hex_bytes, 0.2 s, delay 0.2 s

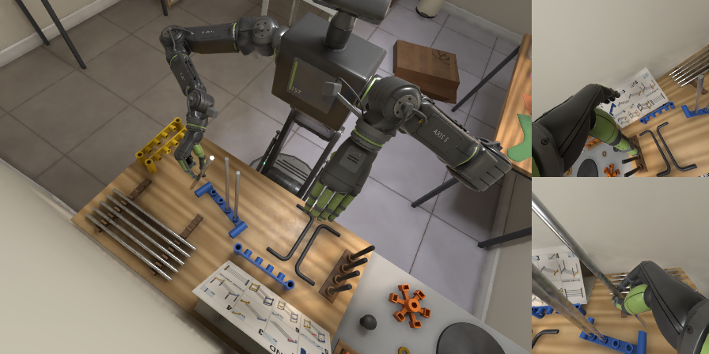R -122 779 394, 40 70 -59, -78 -8 -62, 1, tips 16 35 124, 16 56 125, 7 45 62, -10 43 56, -22 41 51. L 182 520 246, 0 100 0, 55 0 83, 96, tips 15 12 123, 21 -106 124, 4 -106 125, -13 -107 122, -28 -104 102. Base. Camera 1037, 10 89 45, 99 -11 0

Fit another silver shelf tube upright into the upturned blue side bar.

84870584F86798C833FE8800800800800800800800800800800800800800800800800800800800800800000800800800800800800800800800800800800800800800800800800
